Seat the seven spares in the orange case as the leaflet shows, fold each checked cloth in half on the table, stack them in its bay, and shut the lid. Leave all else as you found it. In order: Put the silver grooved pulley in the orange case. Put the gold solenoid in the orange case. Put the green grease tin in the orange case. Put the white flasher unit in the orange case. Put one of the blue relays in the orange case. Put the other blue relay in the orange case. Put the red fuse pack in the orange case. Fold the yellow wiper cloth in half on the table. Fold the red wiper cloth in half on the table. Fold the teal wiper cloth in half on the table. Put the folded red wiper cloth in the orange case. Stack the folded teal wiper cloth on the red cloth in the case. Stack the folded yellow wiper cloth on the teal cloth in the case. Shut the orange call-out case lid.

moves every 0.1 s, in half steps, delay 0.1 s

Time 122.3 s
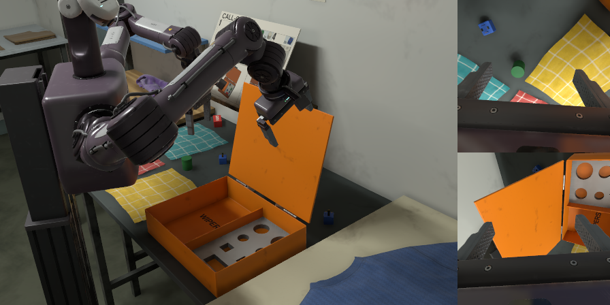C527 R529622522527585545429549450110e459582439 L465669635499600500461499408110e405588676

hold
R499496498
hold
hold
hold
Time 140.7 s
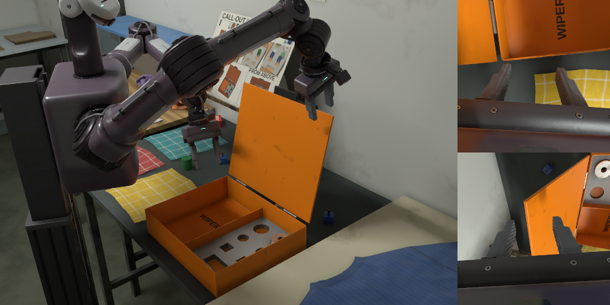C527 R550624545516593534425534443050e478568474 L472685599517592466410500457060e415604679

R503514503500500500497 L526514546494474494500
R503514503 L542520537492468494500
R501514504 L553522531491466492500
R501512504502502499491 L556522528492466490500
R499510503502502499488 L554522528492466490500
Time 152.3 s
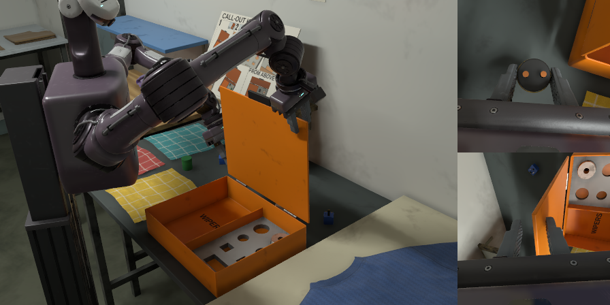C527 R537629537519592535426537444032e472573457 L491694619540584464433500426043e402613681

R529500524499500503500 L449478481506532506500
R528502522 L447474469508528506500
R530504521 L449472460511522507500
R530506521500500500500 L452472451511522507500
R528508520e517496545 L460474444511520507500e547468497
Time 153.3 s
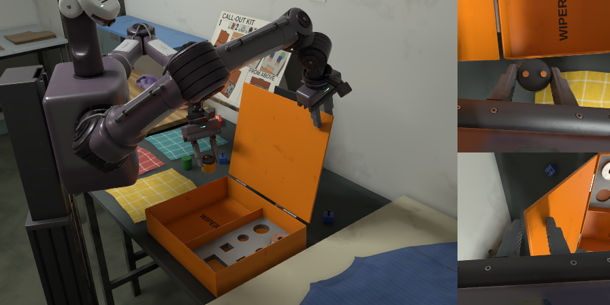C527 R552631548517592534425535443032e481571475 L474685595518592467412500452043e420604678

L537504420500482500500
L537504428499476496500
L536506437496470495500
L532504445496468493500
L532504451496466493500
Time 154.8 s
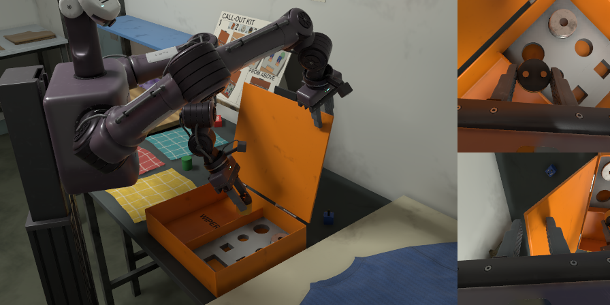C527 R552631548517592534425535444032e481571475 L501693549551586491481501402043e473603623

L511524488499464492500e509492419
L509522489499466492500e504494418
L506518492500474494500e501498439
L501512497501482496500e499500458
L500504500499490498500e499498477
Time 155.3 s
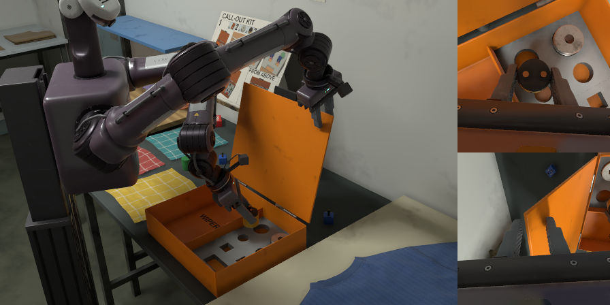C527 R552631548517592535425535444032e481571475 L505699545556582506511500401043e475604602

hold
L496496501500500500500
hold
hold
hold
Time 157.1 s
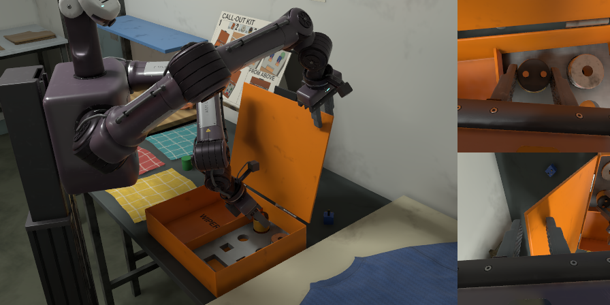C527 R552631548517592534425535444032e481571475 L512705549552582525543500410043e475609594

hold
hold
L498498501
L498498501502498499500
L496500501
L496504501
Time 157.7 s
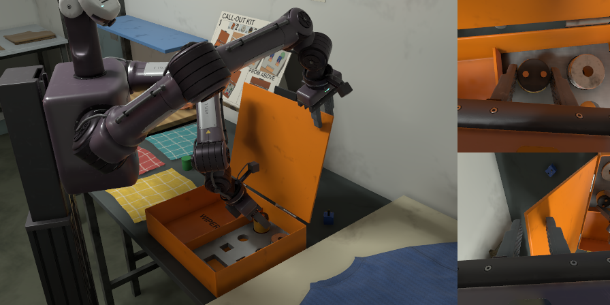C527 R552631548517592534425535444032e481571475 L512706549552582526544500410043e475610593

L498506501
L498506501
L496506501
L496506501500500500500
L498506501
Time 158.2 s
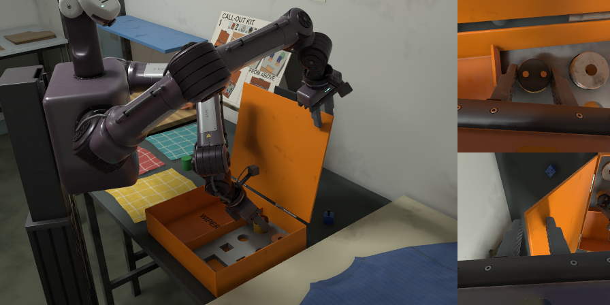C527 R552631548517592534425535444032e481571475 L511708549552582526544500410043e474611592

L498506501
L496504501
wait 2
L498500501500500500510
L498500501500500500506
hold
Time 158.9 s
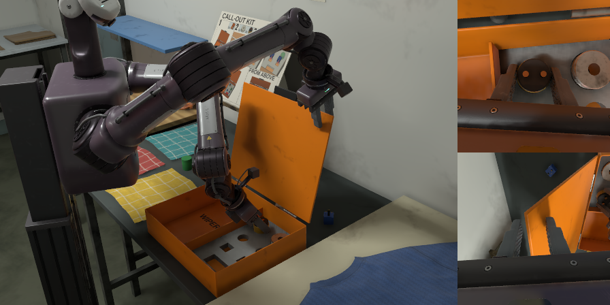C527 R552631548517592534425535444032e481571475 L512710549552582526544500410043e474613592

hold
hold
hold
hold
hold
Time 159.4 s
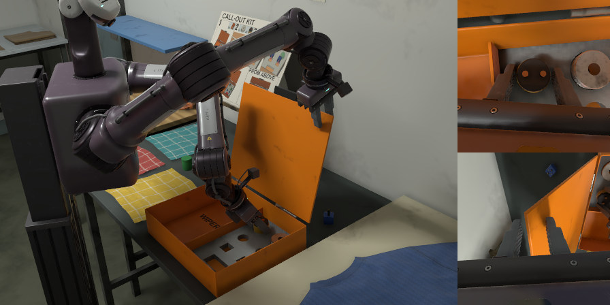C527 R552631548517592534425535444032e481571475 L512710549552582526544500410049e474613591

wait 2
L494488500500502500500
L491476499500504500500
L486468496498506501500
L484464497498510501500e498462507
L483466499499518503500e496448512
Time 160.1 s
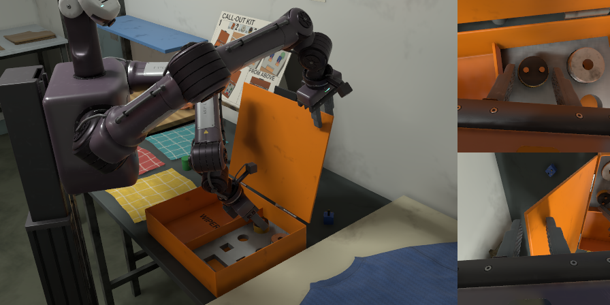C527 R552631548517592534425535444032e481571475 L510705548552582523540500409049e475610593

L481470500499524503500e496452527
L482474502499530504500
L483476506499534504500
L481478506499534504500
L479480507499536504500
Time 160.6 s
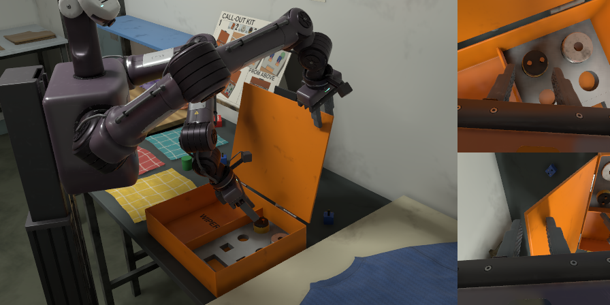C527 R552631548517592534425535444032e481571475 L505698548554584508515500401049e474598601

L480480509499536504500e493488568
L479480513499534504500e491490573
L477484518500534506500
L475486525502534506500
L471490533503534508500
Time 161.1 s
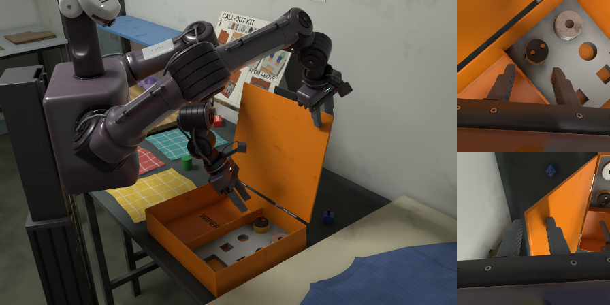C527 R552631548517592534425535444032e481571475 L500693552549586491481501402049e471593618

L470492537504534507500
L470492542504534507500
L470492542504534507500
L470492542504536507500
L468494542504536507500
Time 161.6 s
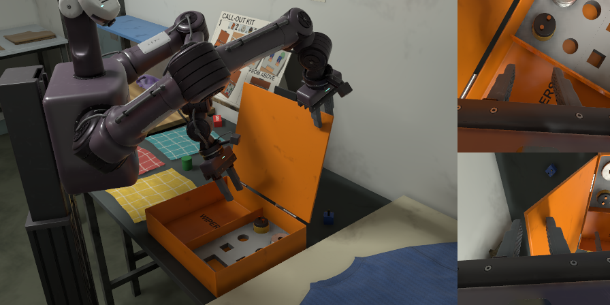C527 R552631548517592534425535444032e481571475 L492691562539590480451502413049e464589638

L467494541503534508500
L468494542505534509500
L468492544504534507500e452490546
L467492547504534507500
L466494556504530507500
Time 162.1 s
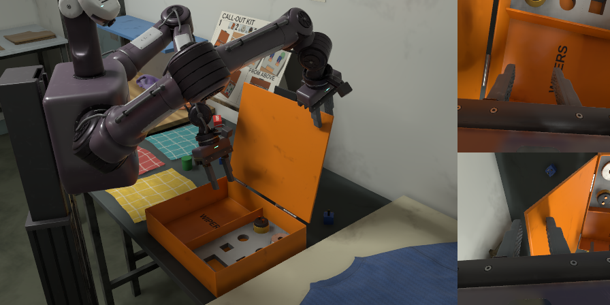C527 R552631548517592534425535444032e481571475 L484689574525593473425501434049e451587654

L462494563504526505503e435532564
L460494570503520503500e422556575
L459496579503516503505e409554568
L458498584503514501500e397552558
R498498501500500500500 L457498586503514501506
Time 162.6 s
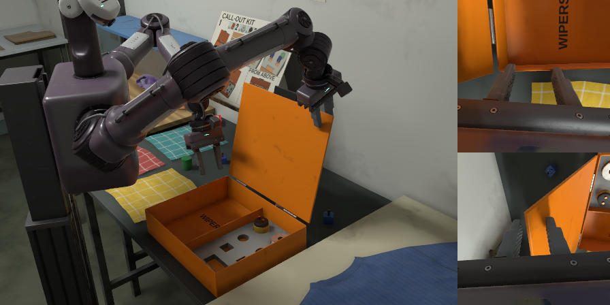C527 R552631548517592534425535444032e481571475 L474688594516595471413500451054e431596672

L459502585503510501500
L463506584502506499500
L463510586500498500500
L468512587497492499500
L470516588495490497500
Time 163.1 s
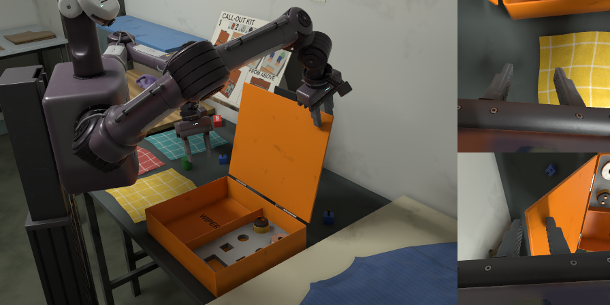C527 R552631549517593534425534444032e481571475 L464689617515594470411500455055e398611681

L470518586495490497500e402544478
L468516580497488497500
L464516575497486497500e420516468
L461514568494486496500e427506465
L458514565494484496500e433500463
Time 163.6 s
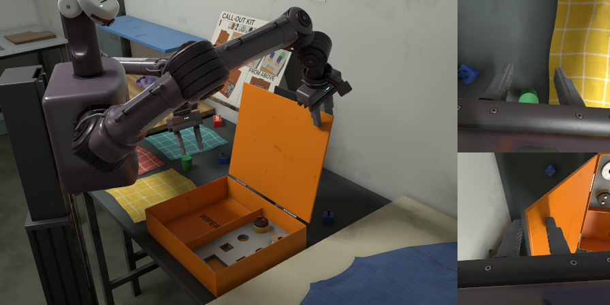C527 R552631549517593534425534444032e481571476 L455694640521592467416500445055e370623674

L459512560494484494500e436496460
L458512556494484494500e446488463
L466508543494488496500e464486474
L478506528495492497500
L490502514
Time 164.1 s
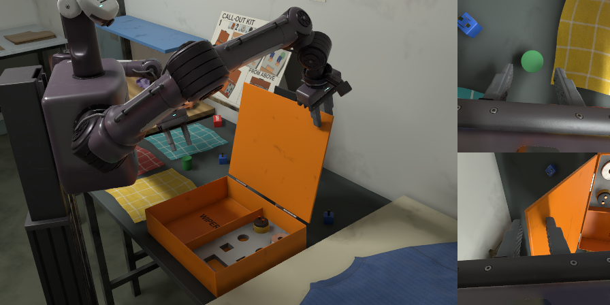C527 R552631549517593534425534443032e481571476 L445697655530589465424500435055e354621664

L495500504500498500500
hold
hold
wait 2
L501498496
hold
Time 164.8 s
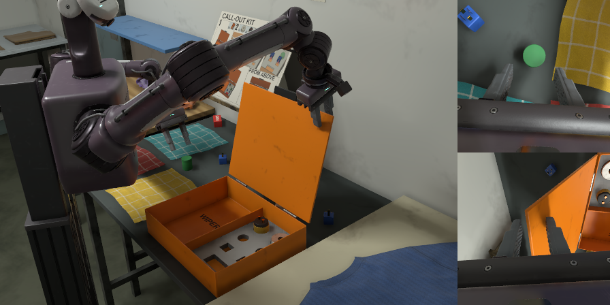C527 R552631549517593534425534444032e481571476 L445698656531588465425500434055e353621663

L501498496
hold
hold
hold
L503508495
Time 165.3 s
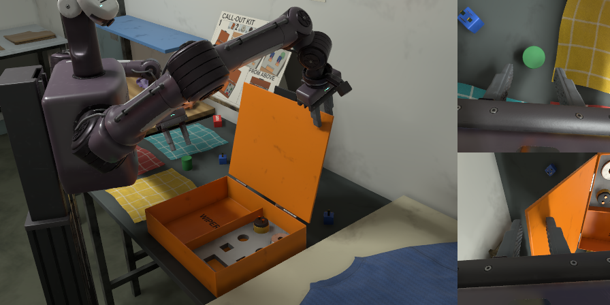C527 R552631549517593534425534444032e481571476 L445697656531588465425500434055e353621664

L505518490
L508528487
L512532485502498499500
L512530485
L509526484e514506510
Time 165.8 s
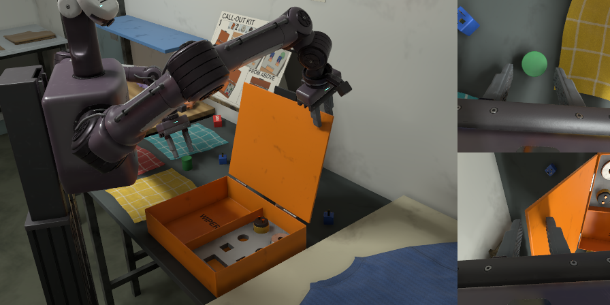C527 R552631549517593534425534444032e481571476 L447704653531589465426500433055e355621665

L508524487
L507520489
L504514492
L504508494
hold
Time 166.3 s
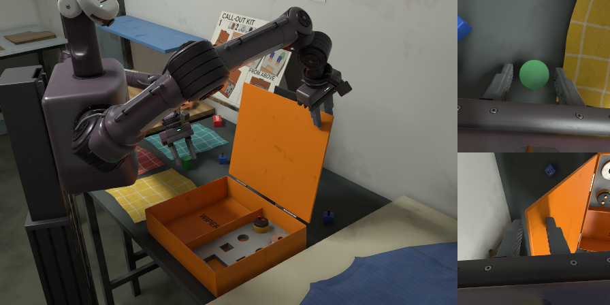C527 R552631549517593534425534444032e481571476 L450710651531589466426500433055e358621668

hold
L499498498500500500497
hold
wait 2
L497498499499500498497
hold
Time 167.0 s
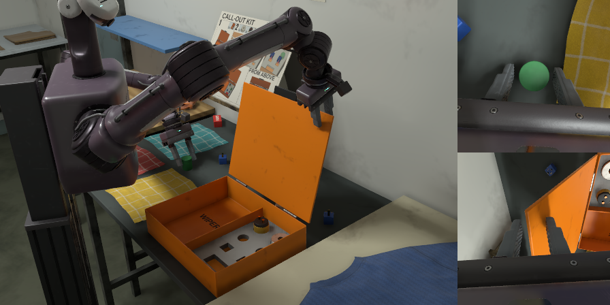C527 R552631549517593534425534444032e481571476 L450710650531589465426500433052e359621668

L499498498500500500497
hold
L499498498502500499497
hold
L499500498500500500497
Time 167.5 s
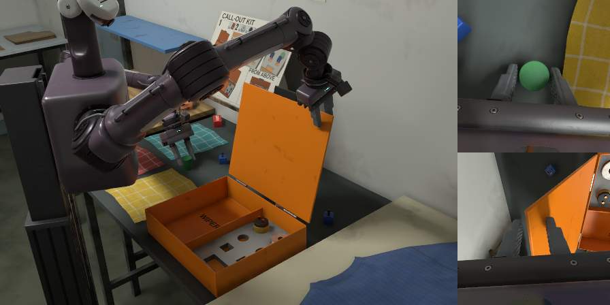C527 R552631549517593534425534444032e481571476 L450710650532588465426500433043e359621668

hold
L497498499500500500497
hold
L499498498500500500497
hold
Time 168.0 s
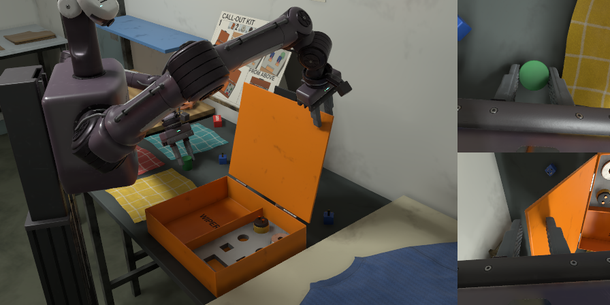C527 R552631549517593534425534444032e481571476 L450710650532588465426500433037e358621668

L499498498500500500497
hold
hold
L501486496500500500497
L504472492
L510460480503504501500
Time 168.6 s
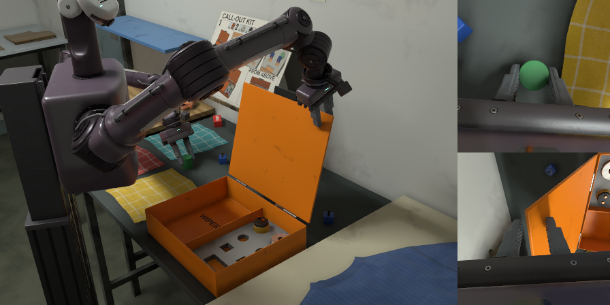C527 R552631549517593534425534444032e481571476 L450708650532588465426500433036e358621668

L516452467503506503500e516502511
L526450451506512504500e535506522
L530452439508518506500
L533458430509518508500
L533462423508518506500
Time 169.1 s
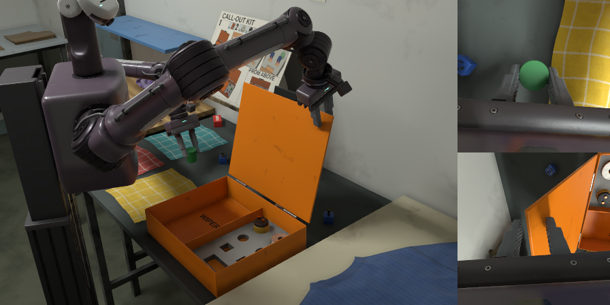C527 R552631549517593534425534444032e481571476 L456696638525591467419501441036e365621672

L532464420506516504500
L529468416506514504500
L530472414505514503500
L530474414505514503500
L530480414503510501500
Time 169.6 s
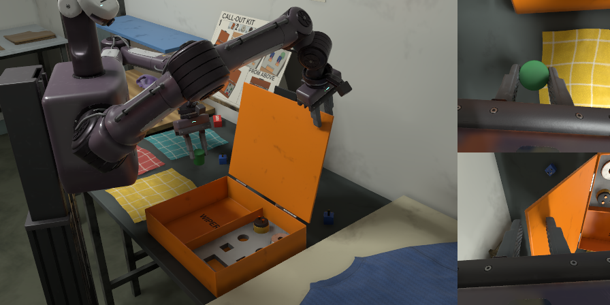C527 R552631549517593534425534444032e481571476 L465688616516594470411500454036e392615681

L532486411e617468490
L533492411500496500500
L536496412497492499500
L538500411497490497500
L538502413497490497500
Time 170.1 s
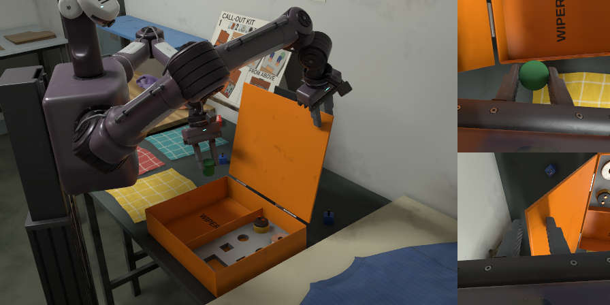C527 R552631549517593534425534444032e481571476 L474686592516594470412500453036e425607677

L538504411495490497500
L536506412495488497500
L538506413495488497500e585496434
L538508413494488496500
L538510413494488494500
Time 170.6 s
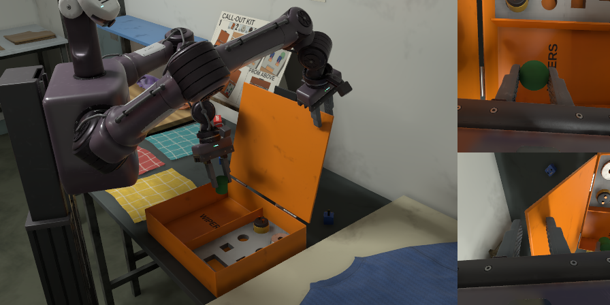C527 R552631549517593534425534444032e481571476 L485687568521593469417500444036e451606661

L537512414494488496500
L538512418494488496500
L537514422494488496500
L535518427496490495500
L534522432496492495500
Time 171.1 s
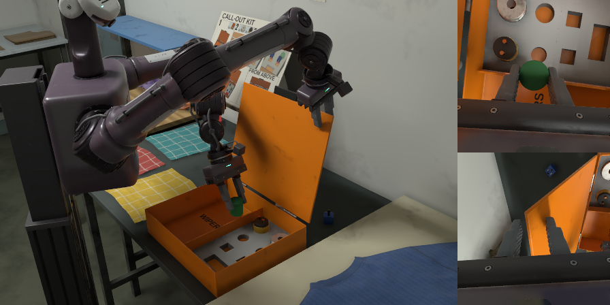C527 R552631548517592534425534444032e481571475 L495692544528590467424500435036e467610641

L533524436497492497500
L533522441497494497500
L525518454497494497500
L518512471
L508504487
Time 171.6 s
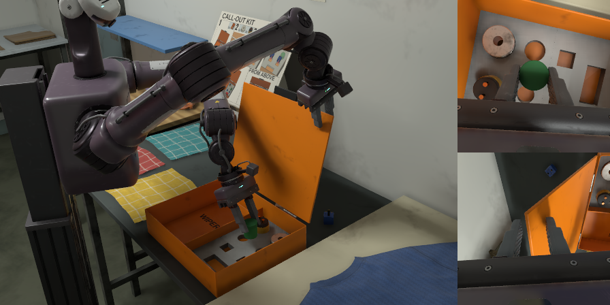C527 R552631548517592534425535444032e481571475 L504698528532589467429500430036e474616624

hold
L496498501499500498500
hold
hold
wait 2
L497498505
